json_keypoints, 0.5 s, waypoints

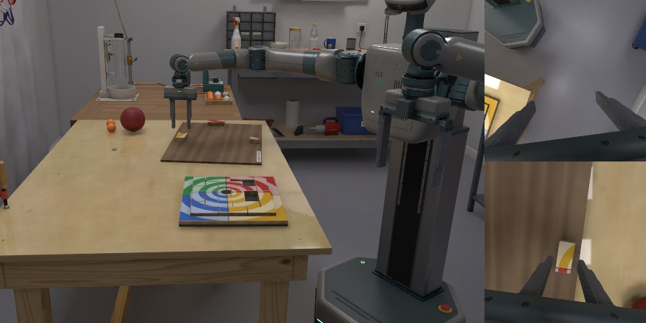R 501 -759 70, -1 0 -100, 76 -65 0, 53. L 603 425 259, 0 0 -100, 0 100 0, 128. Base. Camera 1484 1032 620, -56 -76 -33, -81 58 2
{"right": {"points": [501.5, -758.9, 190.4, 472.9, -735.3, 70.6, 528.5, -782.5, 70.3]}, "left": {"points": [602.9, 425.0, 379.0, 602.6, 499.2, 259.1, 602.7, 351.2, 258.9]}, "base": [0.0, 0.0, 0.000]}

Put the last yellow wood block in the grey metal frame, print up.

{"right": {"points": [501.4, -757.5, 158.5, 472.9, -733.6, 38.7, 528.1, -781.3, 38.3]}, "left": {"points": [602.8, 425.3, 379.0, 602.6, 499.3, 259.0, 602.7, 351.3, 258.9]}}
